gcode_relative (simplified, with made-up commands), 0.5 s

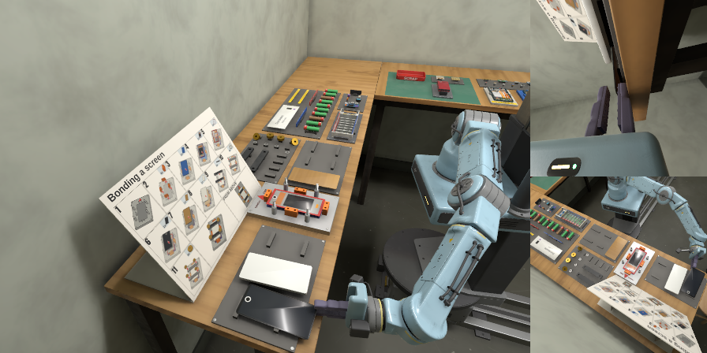R 545 654 7, 100 2 -4, -4 0 -100, 13. Base. Camera 582 1012 619, 15 -79 -60, -99 -17 -3

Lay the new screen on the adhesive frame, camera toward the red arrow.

G91 G1 X10.4 Y0.3 Z2.4 A0.0 B0.2 C-0.1 S0.0
M100 (base) -0.2 0.1 0.1
